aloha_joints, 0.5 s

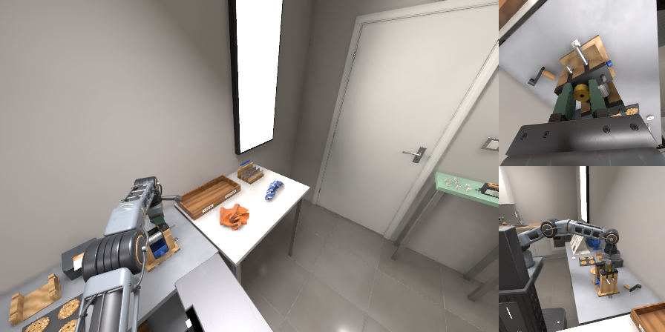R joints 110 60 42 0 78 -98, -152 -590 185, 0 0 -100, 20 98 0, 25. Torso joints 577. Base. Head -130 29. Camera -118 96 772, -56 -67 -49, -77 64 0
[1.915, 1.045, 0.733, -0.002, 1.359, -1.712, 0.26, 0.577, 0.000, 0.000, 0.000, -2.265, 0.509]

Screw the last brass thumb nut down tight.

[1.916, 1.050, 0.725, 0.000, 1.366, -0.567, 0.20, 0.577, 0.000, 0.000, 0.000, -2.265, 0.509]
